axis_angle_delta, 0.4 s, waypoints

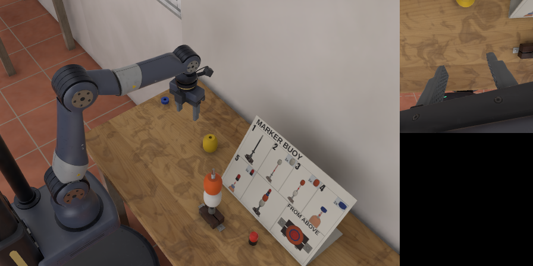R 500 -41 275, -1 -1 -100, 24 -97 1, 60. Base. Camera -56 -819 1302, 40 51 -77, 79 -62 0

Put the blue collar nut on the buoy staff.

position: 4.4 11.9 -6.2; rotation: 0.02 -0.01 1.00 24.6
base: 0.0 0.0 0.0
